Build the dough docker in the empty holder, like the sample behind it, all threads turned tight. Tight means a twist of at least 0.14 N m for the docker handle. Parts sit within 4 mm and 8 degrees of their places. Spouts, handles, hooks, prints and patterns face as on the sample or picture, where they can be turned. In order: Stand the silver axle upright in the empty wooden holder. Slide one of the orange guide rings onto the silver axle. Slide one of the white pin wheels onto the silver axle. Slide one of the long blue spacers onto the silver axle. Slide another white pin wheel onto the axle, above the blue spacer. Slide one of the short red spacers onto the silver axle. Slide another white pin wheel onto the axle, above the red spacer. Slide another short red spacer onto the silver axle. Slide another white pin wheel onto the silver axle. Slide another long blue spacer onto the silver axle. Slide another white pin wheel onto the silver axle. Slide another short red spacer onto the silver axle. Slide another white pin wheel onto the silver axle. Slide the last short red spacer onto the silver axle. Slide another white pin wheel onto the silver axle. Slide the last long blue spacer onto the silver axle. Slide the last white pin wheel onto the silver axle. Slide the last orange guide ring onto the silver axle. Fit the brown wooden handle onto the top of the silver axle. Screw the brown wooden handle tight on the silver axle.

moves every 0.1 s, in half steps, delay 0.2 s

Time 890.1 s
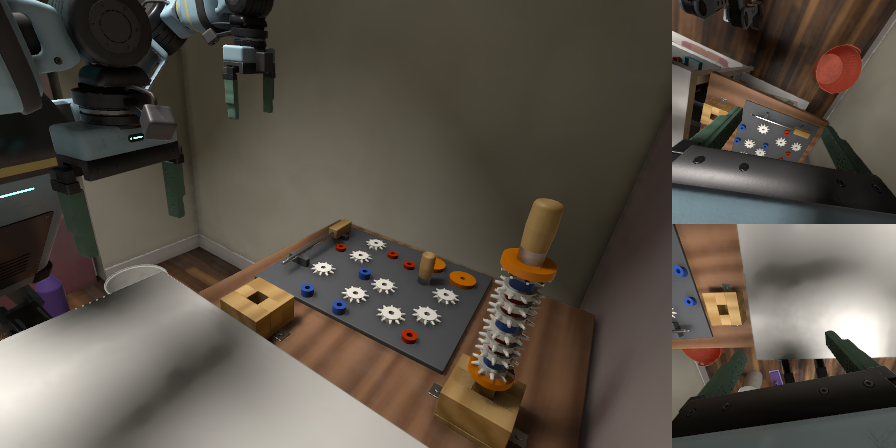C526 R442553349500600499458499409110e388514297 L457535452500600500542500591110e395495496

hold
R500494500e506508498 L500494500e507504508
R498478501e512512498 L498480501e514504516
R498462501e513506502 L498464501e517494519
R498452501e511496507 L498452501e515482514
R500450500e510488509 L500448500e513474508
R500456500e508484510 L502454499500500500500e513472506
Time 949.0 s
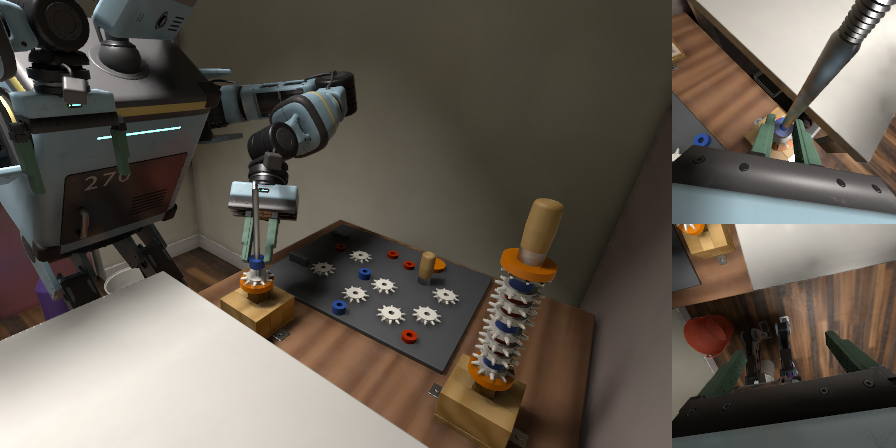C526 R405553385500600499443499418110e367512320 L472582378498571429400500502025e501524487

hold
hold
hold
hold
L501496515
L502492531
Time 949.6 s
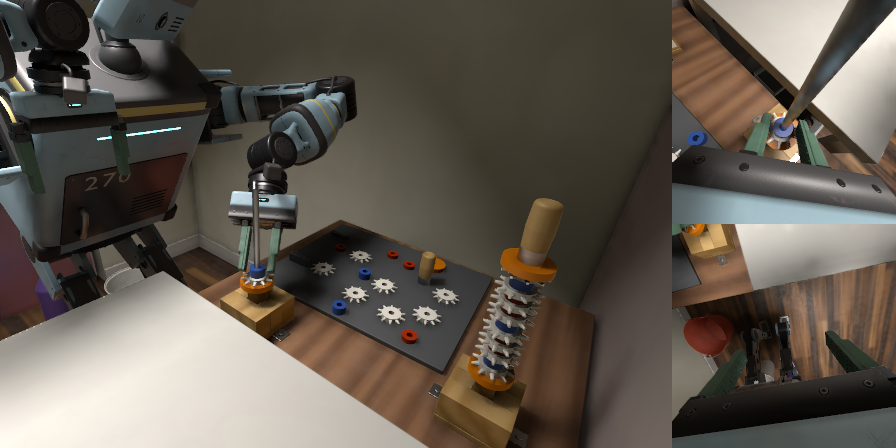C526 R405552385500600499443499418110e367512320 L472584378499571429400500501036e502527486

L512486557
L526484574500498500510e504486583
L559498560500494500500
L589512537500490500500
L607524520503488501500
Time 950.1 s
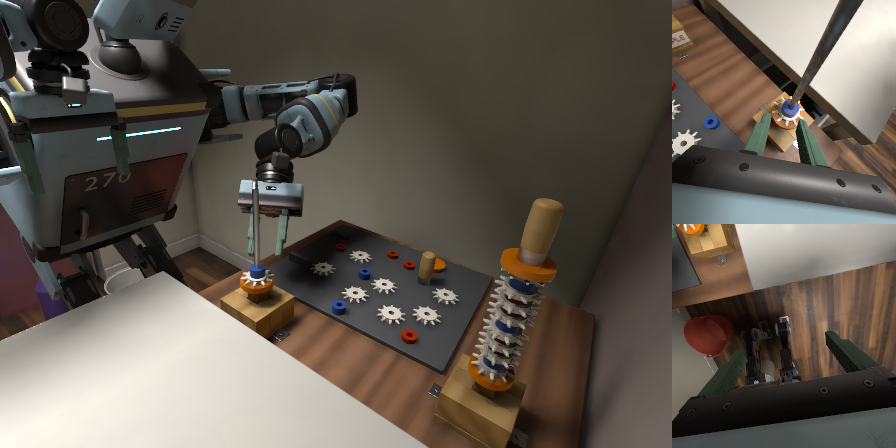C526 R405552385500600499443499418110e367512320 L475582389500571429400500501040e503525498

L609524515500488500500e499508528
L609524515500488500500e499506522
L605528514500486500500e501512515
L587548512500486500500e503524501
L567562509500486500500
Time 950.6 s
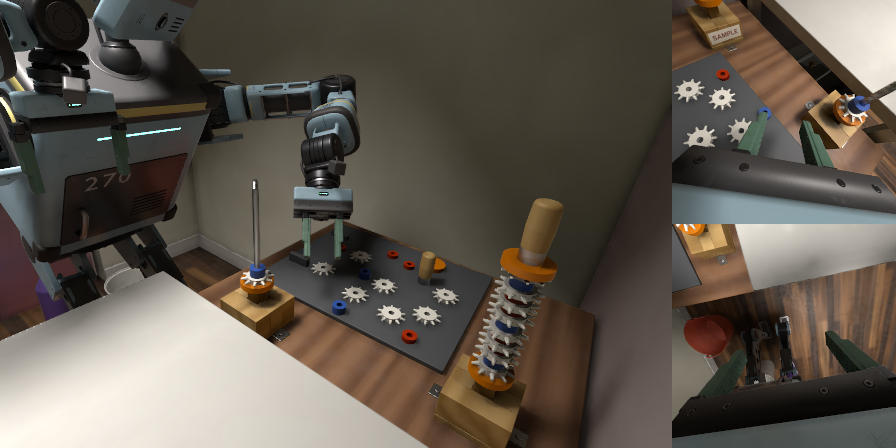C526 R405552385500600499443499418110e367512320 L502587395506571430400500491046e503528509

L535554505500490500500
L513532502
L502516499499498498500
L500510500
hold
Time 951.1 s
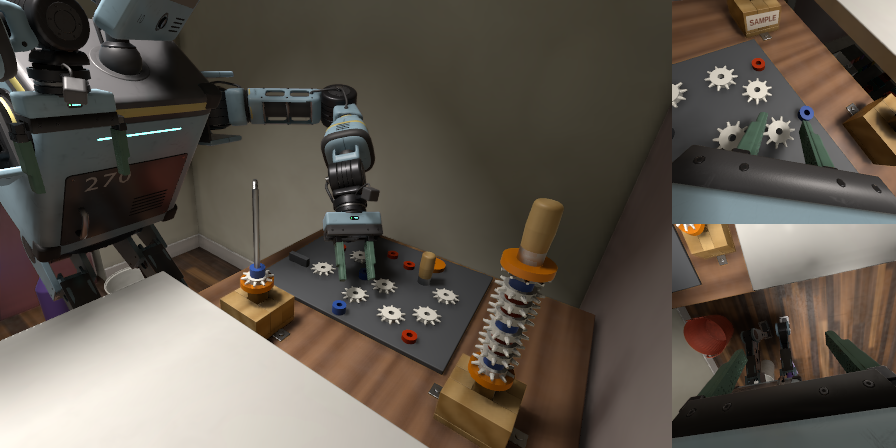C526 R405552385500600499443499418110e367512320 L516599397513571430402499482046e503534508

L500504500
hold
hold
hold
L502506499500498500500
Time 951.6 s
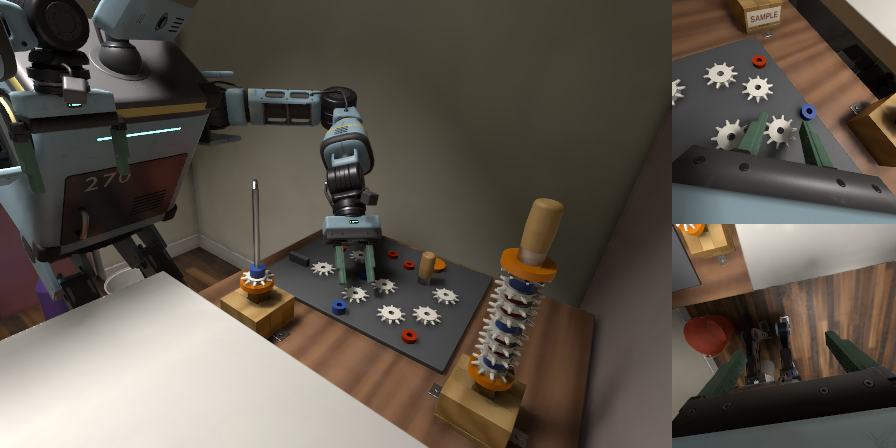C526 R405552385500600499443499418110e367512320 L516601397514570430402500481046e504536508

L504514499500496500500
L504522499
L502524499
L500520500
L499514498
L499508498
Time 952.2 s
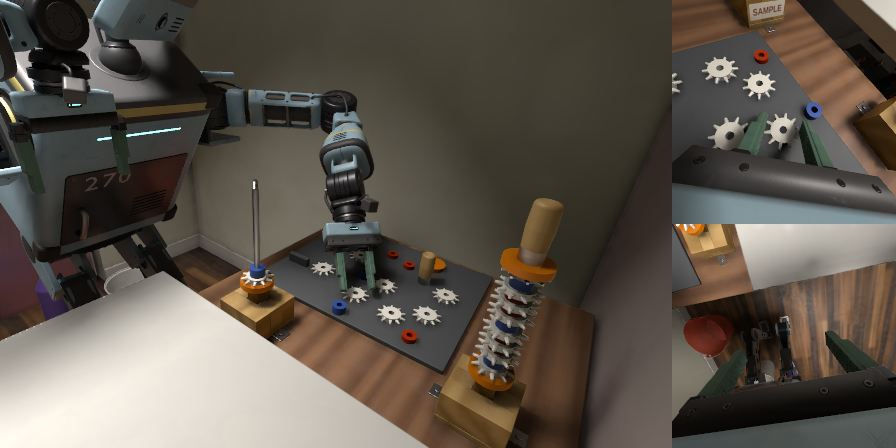C526 R405552385500600499443499418110e367512320 L517605397515571431402500479046e504538507

L500504500
L502502499500498500500
L500502500500498500460
L500500500500500500460
L501500502502500499460
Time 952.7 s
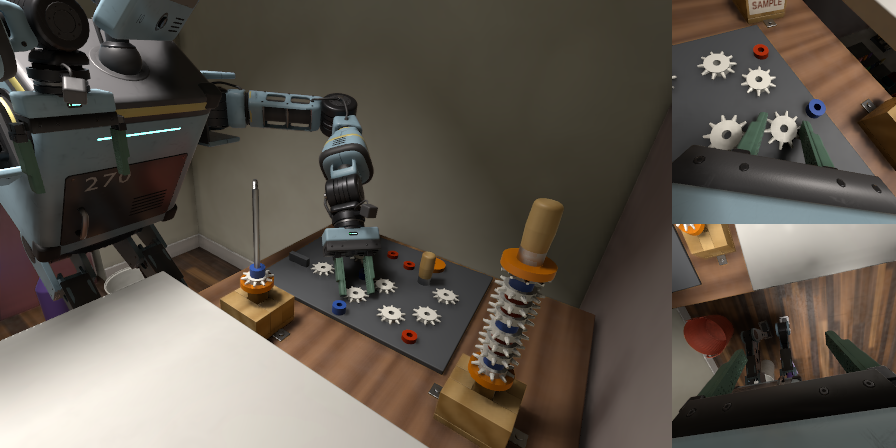C526 R405552385500600499443499418110e367512320 L517607397515570431402500479046e504540507

L501506502502500499490e501492496
L501506502500500500490e501494496
L501506502500500500490e500498500
Le500502500
hold
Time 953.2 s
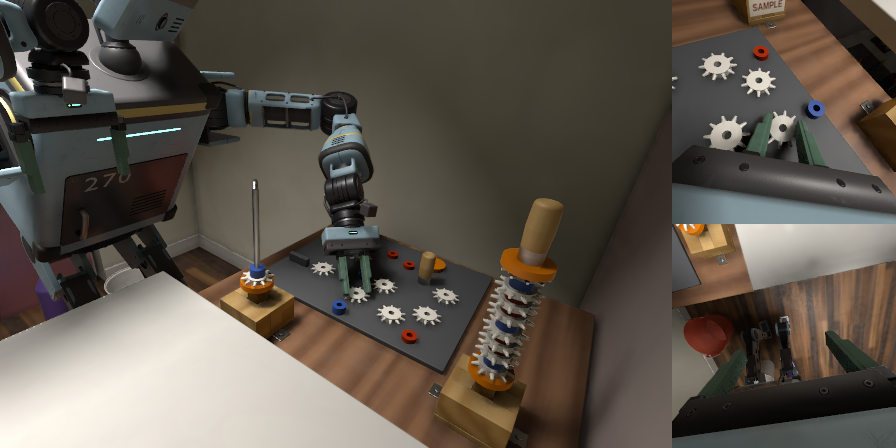C526 R405552385500600499443499418110e367512320 L517606396515570430402500479032e504539506

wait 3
L501490502
L500472500503502501500
L492440496500506500500
L483416493500508500500
Re499500498 L473402488500508500500e495446504
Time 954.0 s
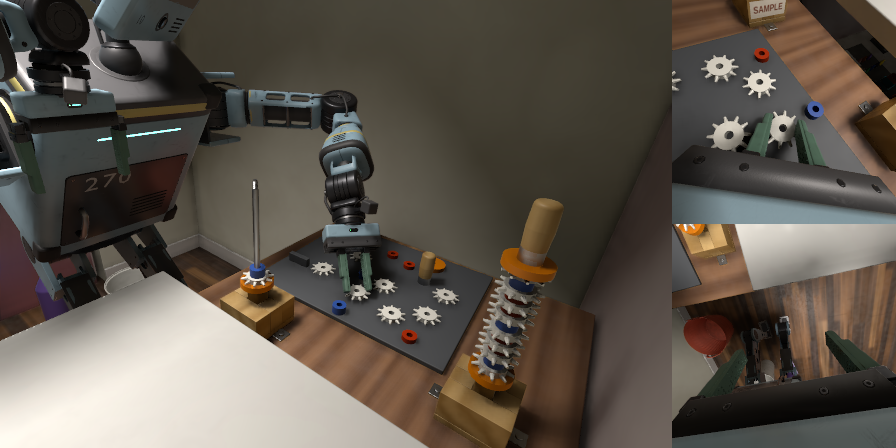C526 R405552385500600499443499418110e367512320 L517605397515571431402500479032e504537507

L462400483500508500500e493446498
L455402480500508500500e492448494
L452404479501508502500e491450493
L453402480500508500500
L453402480500508500500
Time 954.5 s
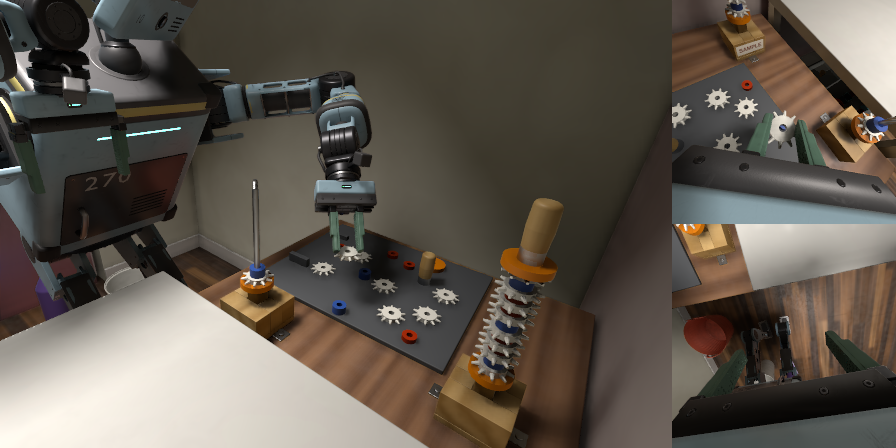C526 R405552385500600499443499418110e367512320 L509579393510571430401500486032e502524508

L453404480500508500500
L452402479500508500500
L450406477500508500500e484452478
L443412475500508500500e482452472
L428432470500508500500e482458466
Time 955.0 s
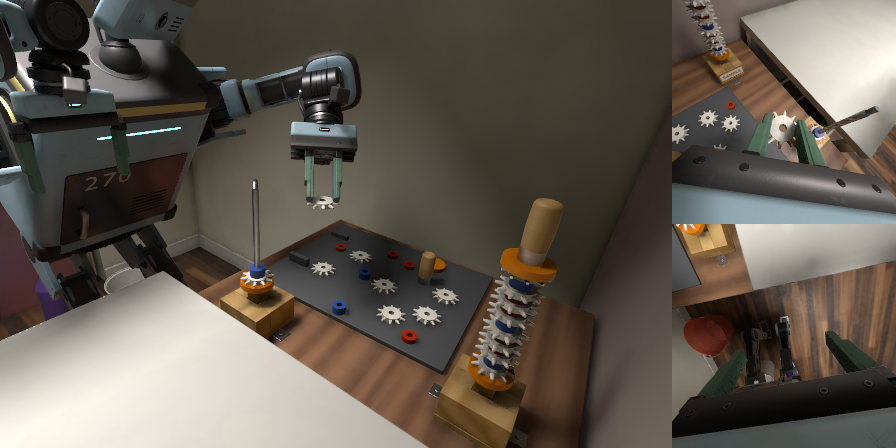C526 R405552385500600499443499418110e367512320 L496553388505571429400500493032e499512504

L418456465500508500500e487474456
L425482467500508500500e495494455
L440502472500506500500
L465512485
L485514495498502501500
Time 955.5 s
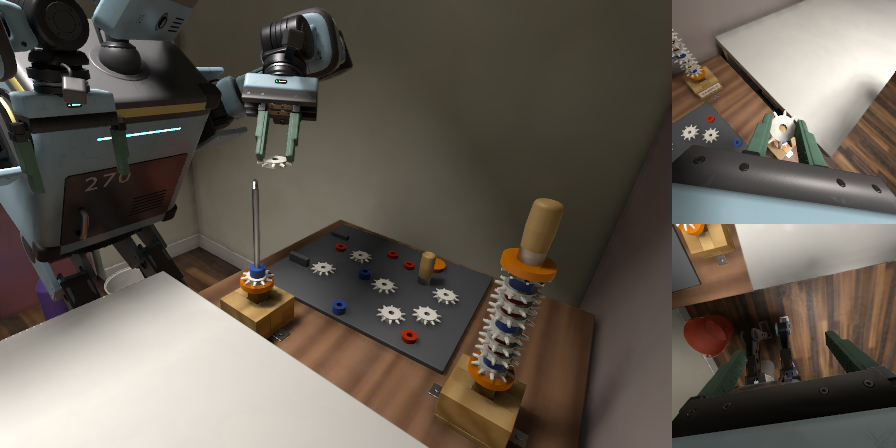C526 R405552385500600499443499418110e367512320 L477537380500571430400500500032e495503494

L497510499
L500508500
hold
L500502500
hold
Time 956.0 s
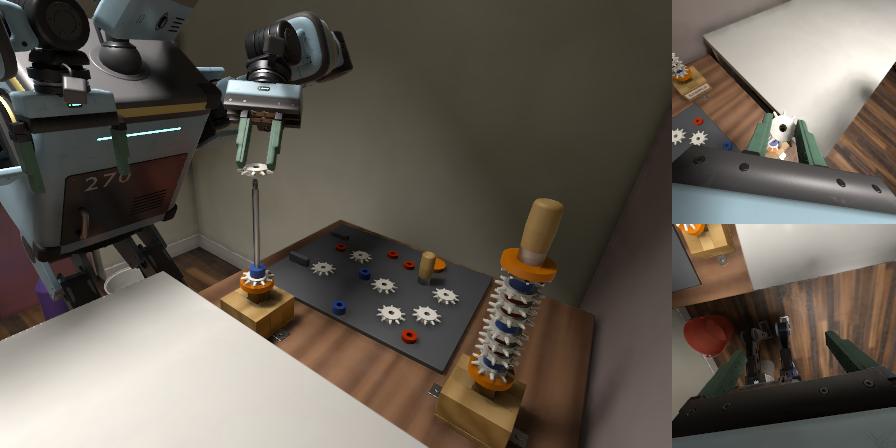C526 R405552385500600499443499418110e367512320 L472540378499570429400500502032e495504491

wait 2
L499506498
L499510498
L497514497
L497516499
L499522498
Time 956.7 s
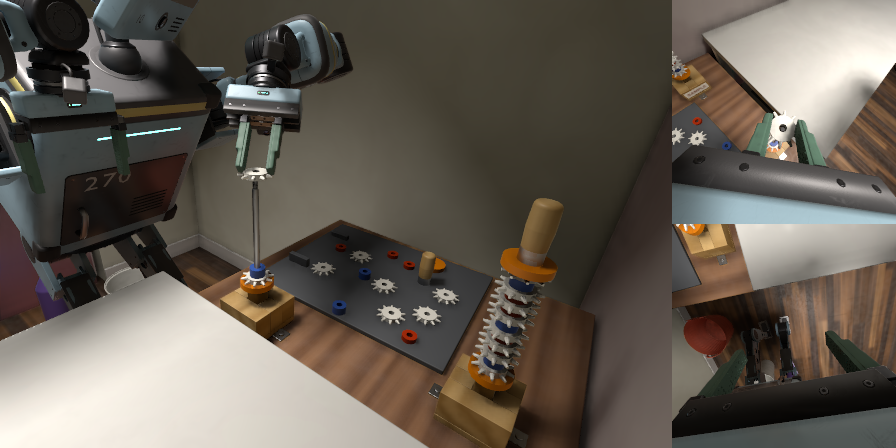C526 R405552385500600499443499418110e367512320 L472542378499570429400500502032e495505491

L502526499
L500534500
L500544500
L500564500
L502580499e510528492
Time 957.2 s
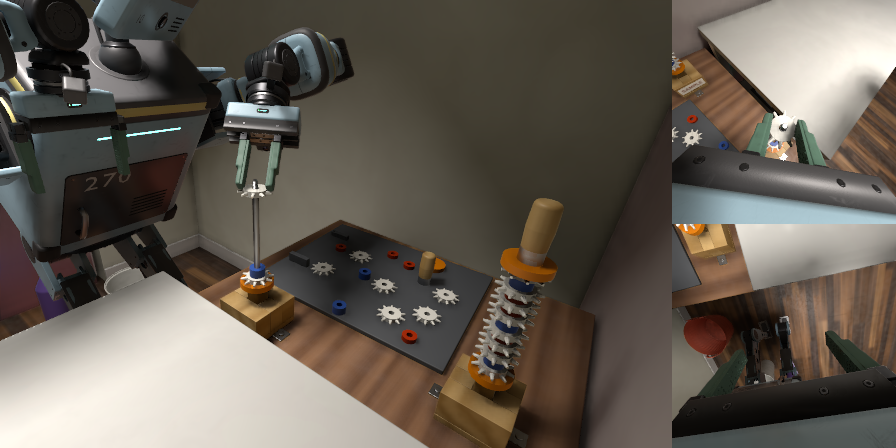C526 R405552385500600499443499418110e367512320 L472549378499570429400500502032e497507490

L500586500e510530492
L500586500
L500582500
L500572500
L500550500
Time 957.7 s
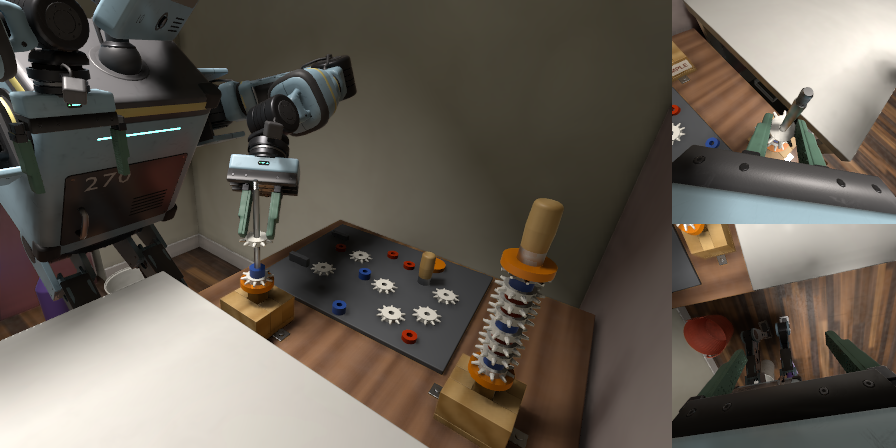C526 R405552385500600499443499418110e367512320 L472570378498571429400500502032e499516488

L501530502502500499528
L501514502e499498496
hold
hold
hold
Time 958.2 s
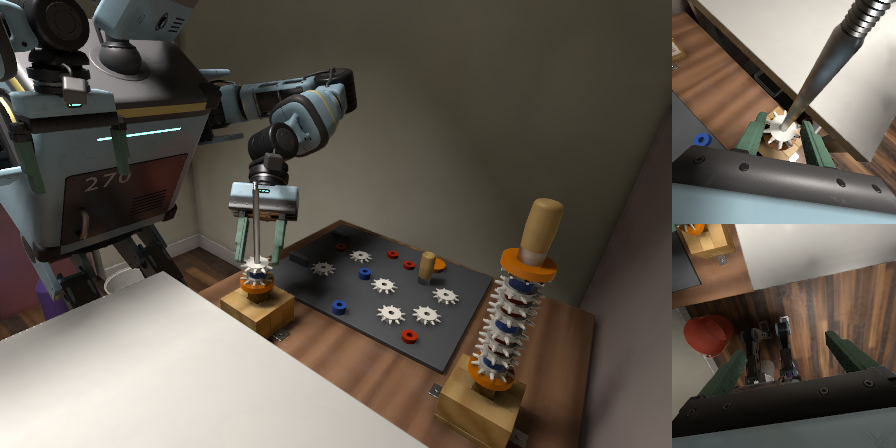C526 R405552385500600499443499418110e367512320 L472580378499571430400500502055e501523486

hold
L500496513
L502492529
L514486552498498501500
L533486563500496500476
L562498533500492500500e502498548
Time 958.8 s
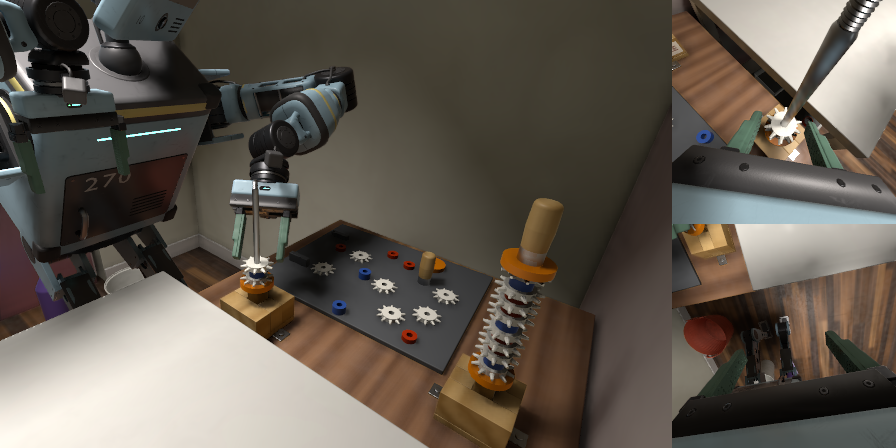C526 R405552385500600499443499418110e367512320 L472579381499571430400500502060e501522489

L590512492500490500500e501504508
L604520470500488500500e502510487
L605522466500488500500e502516476
L605522466500488500500e502518470
L605520466500488500500e501520468
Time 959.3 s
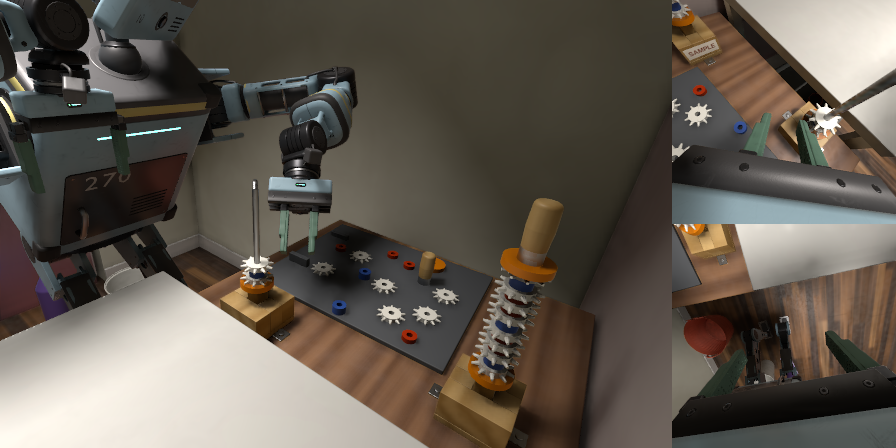C526 R405552385500600499443499418110e367512320 L491580385504571429400500495036e502523498

L605520466500488500500e502524463
L603522466500488500500
L603522466499488498500
L601528467499486498500
L584546473500486500500
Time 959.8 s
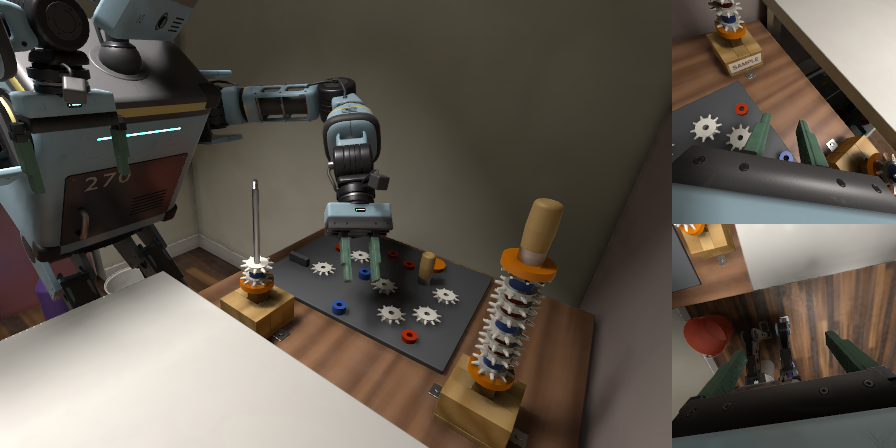C526 R405552385500600499443499418110e367512320 L516585377510571430401500485036e502529489

L560560479500486500500
L534552488
L513532495499496498500
L502518499
L500512500500498500500
